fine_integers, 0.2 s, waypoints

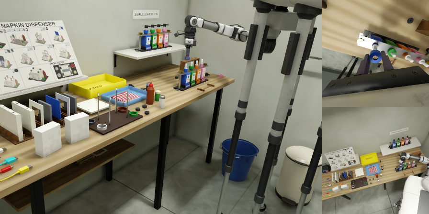R 576 292 204, 0 0 -100, 91 -41 0, 32. Base. Camera -1062 1085 581, 86 -34 -38, -33 -94 8
57606,29200,20438,26409,16995,-21,3247,0,0,0

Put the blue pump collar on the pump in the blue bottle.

57606,29200,19438,26418,16985,-19,2248,-46,29,1
